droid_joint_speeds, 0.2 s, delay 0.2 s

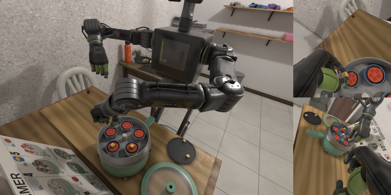R joints 90 66 -75 118 103 -67 -8, 414 -191 1067, 0 0 -100, 50 87 0, 27, tips 16 18 107, 16 76 108, 6 43 74, -10 40 66, -21 39 59. L joints 85 19 -80 63 110 -70 -51, 560 7 992, 2 -1 -100, 2 100 -1, 2, tips 15 -35 124, 16 -60 125, 6 -44 70, -10 -41 62, -22 -39 56. Torso joints 426. Base. Camera 772 302 1378, -67 -45 -59, -60 80 8

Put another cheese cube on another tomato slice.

[0.00, 0.00, 0.00, 0.00, 0.00, 0.00, -0.01, 0.71, 0.000, 0.000, 0.000, 0.000, 0.000, 0.000, 0.000, 0.000, 0.000, 0.000, 0.000, 0.000, 0.000, 0.000, 0.000, -0.11, 0.00, -0.01, -0.03, -0.07, 0.09, -0.01, 1.00, 0.000, 0.000, 0.000, 0.000, 0.000, 0.000, 0.000, 0.000, 0.000, 0.000, 0.000, 0.000, 0.000, 0.000, 0.000, 0.000, 0.000, 0.000, 0.00]
